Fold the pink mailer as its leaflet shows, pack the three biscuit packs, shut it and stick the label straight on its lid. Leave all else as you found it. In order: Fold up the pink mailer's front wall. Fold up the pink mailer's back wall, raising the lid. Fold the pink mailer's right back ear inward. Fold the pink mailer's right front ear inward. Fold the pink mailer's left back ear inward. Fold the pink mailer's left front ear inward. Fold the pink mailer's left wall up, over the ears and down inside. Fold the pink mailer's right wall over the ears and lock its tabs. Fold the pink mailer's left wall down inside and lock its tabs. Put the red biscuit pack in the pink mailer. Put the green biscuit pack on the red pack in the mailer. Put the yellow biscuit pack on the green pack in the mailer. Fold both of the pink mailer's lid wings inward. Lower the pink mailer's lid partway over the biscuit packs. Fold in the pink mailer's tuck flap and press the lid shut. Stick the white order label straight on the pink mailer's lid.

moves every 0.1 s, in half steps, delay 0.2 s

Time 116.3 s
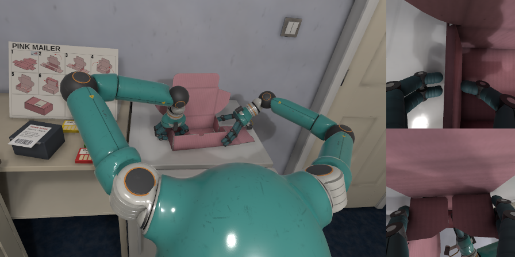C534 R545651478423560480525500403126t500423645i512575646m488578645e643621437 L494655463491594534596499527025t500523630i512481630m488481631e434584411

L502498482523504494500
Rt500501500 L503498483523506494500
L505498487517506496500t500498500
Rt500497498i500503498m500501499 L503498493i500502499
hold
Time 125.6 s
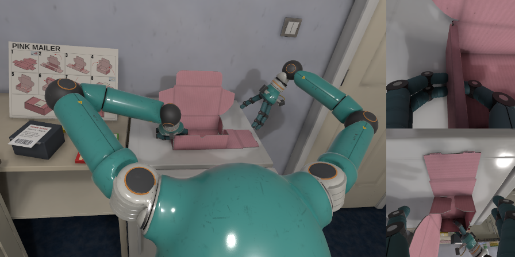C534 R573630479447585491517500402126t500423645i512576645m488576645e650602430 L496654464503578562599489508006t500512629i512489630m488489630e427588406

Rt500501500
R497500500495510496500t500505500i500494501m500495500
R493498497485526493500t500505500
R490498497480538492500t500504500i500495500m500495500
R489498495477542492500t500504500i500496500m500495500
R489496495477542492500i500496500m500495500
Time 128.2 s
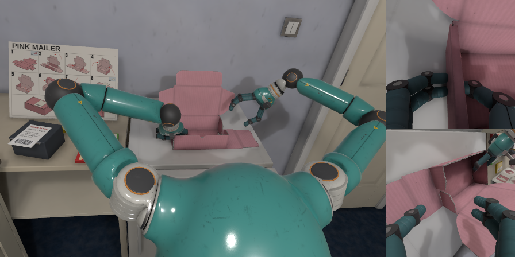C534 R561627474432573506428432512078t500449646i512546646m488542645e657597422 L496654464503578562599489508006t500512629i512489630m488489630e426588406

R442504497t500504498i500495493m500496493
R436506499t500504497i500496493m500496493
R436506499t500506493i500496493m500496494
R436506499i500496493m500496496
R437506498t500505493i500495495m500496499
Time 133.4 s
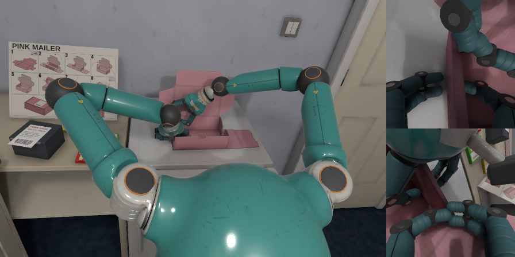C534 R497638474430570510433430523000t500493629i512503630m488503630e603573440 L496655464503578562599489508022t500521630i512481631m488481631e427587406

R530476501503492498500t500494501i500507501m500507501
R557458501509480496500t500483501i500514500m500514500 L500492500
R570458502520462493500t500477502i500523501m500523501 L502450499
R570472502528446490500t500481501i500518500m500518500 L503406500500498500500
R567480502530440491500i500516500m500516500 L504402499498488494500e509452479
R566484500531438488500 L508426501495474489500
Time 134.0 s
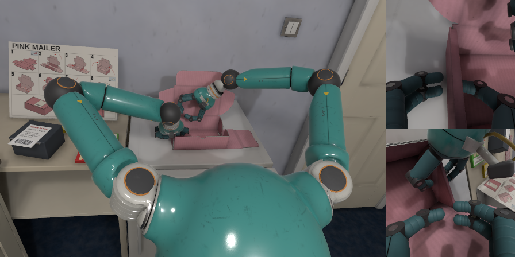C534 R507631474431572505428431507020t500479630i512515631m488515631e613575439 L496650464503578562599489508022t500520630i512481631m488481631e426586404

R564484501531438488500 L514460502490456482500
R564484501531438488500 L520486503487440478500
R567484502531438488500t500500499 L521498505487432475500
R566484500532438490500 L522500504487430475500e553484534
R564488501532438490500 L520500503486430473500e550488529
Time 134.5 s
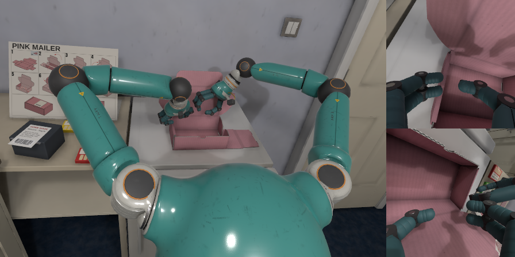C534 R525626474440580490435445448046t500468630i512531631m488531631e623581439 L499634464494582557589479539022t500520630i512481631m488481631e433577406

R563494502532438487500 L520498503486432473500e544492525
R562498505532438487500 L520500503486432473500e538496522
R563502507531438488500 L518500505487432475500
R565506506531438488500 L518500505487432475500
R565508506531438488500 L518500505486430473500
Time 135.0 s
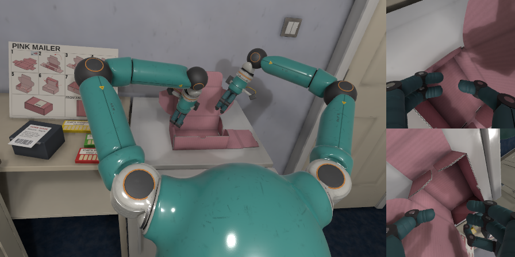C534 R543624474457589486474473407046t500468629i512531631m488531631e628581438 L504634465485591538540470587022t500520630i512481631m488481631e445574413

R564506504532438487500 L518500505486430473500
R564508504532438487500e532498480 L518500505486432473500
R562508505532438490500e536498477 L517498503486432473500e511502505
R562512508531440488500 L517500503487432475500
R558530513526446489500 L518500505489432474500
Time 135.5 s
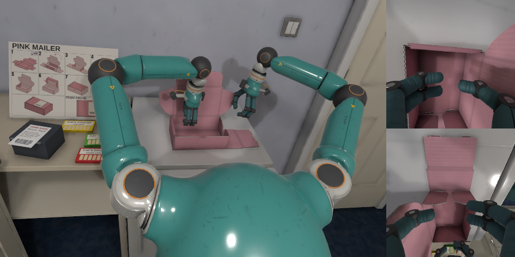C534 R561626476473596494529502404046t500468629i512531631m488531631e635582434 L509634466490598517473481594022t500520630i512481631m488481631e451576418

R554550521523456491500 L515508504487434475500
R547572533518464495500 L510532503491448480500
R544586538515470494500 L507562503494468487500
R536592534514474495500 L503588500495486493500
R526586526512478496500e515524497 L501600502
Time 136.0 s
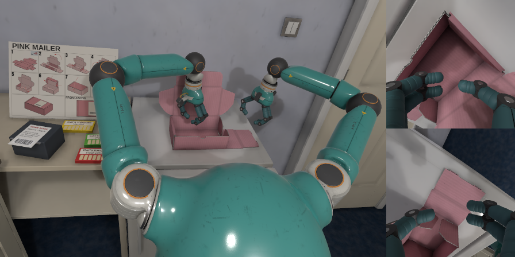C534 R577637481481598507569518430046t500468629i512531631m488531631e645587430 L513637466506600505422502563022t500520630i512481631m488481631e451579419

R517570517506488498500 L500586500502500499500
R509550509 L500562500
R502528503 L500532500
L499516498
Lt500501501i500499501
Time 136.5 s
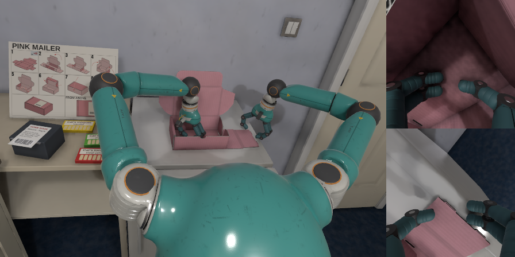C534 R583657487483598512579521443046t500468629i512531630m488531630e648594430 L514658467509600504418505558021t500520629i512481630m488481631e449588422

hold
R500508500 Lt500501502i500498502
R499506496i500501502m500502502 L499514498
R497502492 Lt500501503
R486502490i500502502 Li500498503
R478502493m500503502 Lt500501504
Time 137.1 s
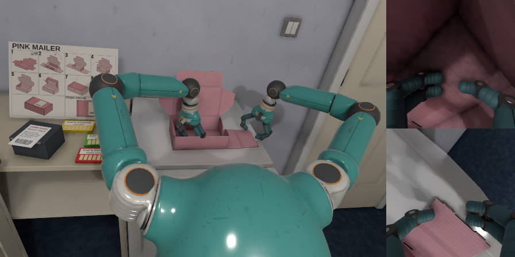C534 R583657487483598512579521443045t500468629i512530630m488530629e648594430 L514659467509599505418504558021t500520628i512482629m488481631e449588422

R482504495i500502501 Lt500502504
R492504499500500500500i500502501 Li500497503
R493498497500500497500
R492492499501502492500 Li500497503
R492486499502502486500m500499501
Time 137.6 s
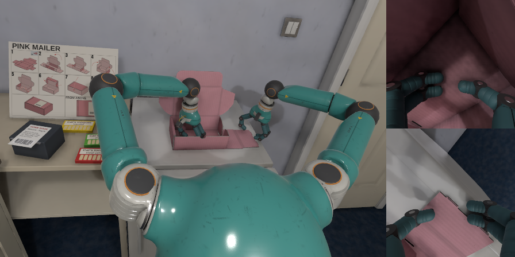C534 R581657486484598512580520443047t500468629i512531631m488532631e647594430 L514658466509600505418504558021t500520629i512482630m488481631e449588422

R490480500503500483500i500499499 Lt500503504i500496503
R486476498504500478500m500497499
R483474497505502472500m500496499
R478472496504502468500m500495498 Li500496504
R473470497505502465500m500493498
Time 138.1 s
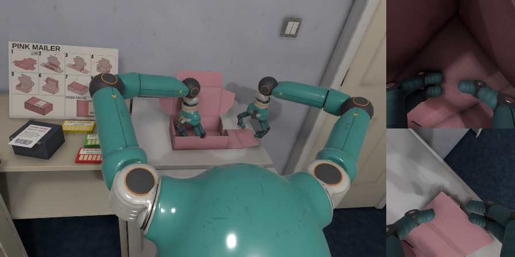C534 R580653486497599515582511444048t500468630i512532631m488535633e642591433 L514658466509600505419504558021t500519629i512482630m488481631e449588422

R468470496507502461500m500492497 Lt500504504
R464474494509500464500e423468522 Li500495504
R470480489508484494500m500491497 Lt500504504
R484488487508468526500m500491497
R494496485508460543500m500490497 Li500494503
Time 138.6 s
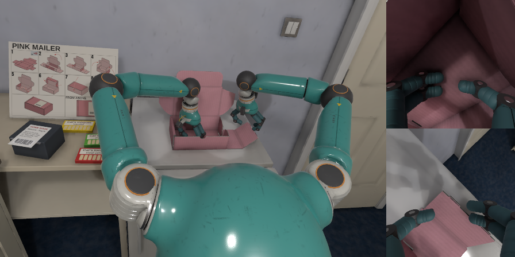C534 R575646485529594520582487444048t500468629i512531631m488535632e625584440 L514658466509600505419504558021t500520629i512482630m488481631e449588422

R491496484508458546500
R488496484506458547500
R487498482506458547500 Li500494504
R490502482506458547500m500496501 Lt500505504
R490500485506458547500m500498502 Li500494504
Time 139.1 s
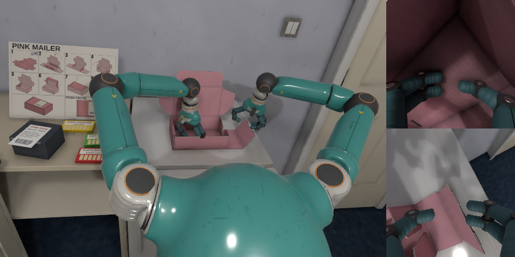C534 R572643482488594531595520477045t500468629i512531631m488529628e645588430 L514658466509600505418504558021t500520629i512481630m488481631e449588422

R492496489506458547500m500500502
R494496487508458546500m500501502 Li500493504
R493496490508458546500m500501501
R491492491508460546500m500501501
R483482493508468536500m500501500 Lt500506505
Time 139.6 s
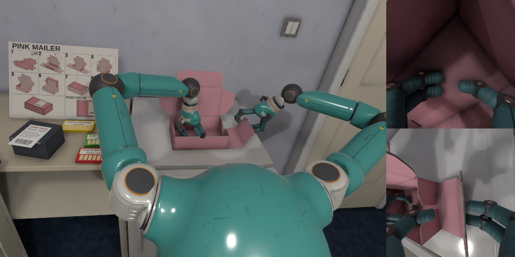C534 R569642477440577522580558515045t500468629i512531631m488528630e661595416 L514658466509599505418504558021t500520629i512481630m488481631e449588422

R471468494506476523500m500501500
R453450492503488508500e482486520
R441442493502498496500m500501500e474474526 Lt500506504i500493504
R429450489
R421470489501502494500
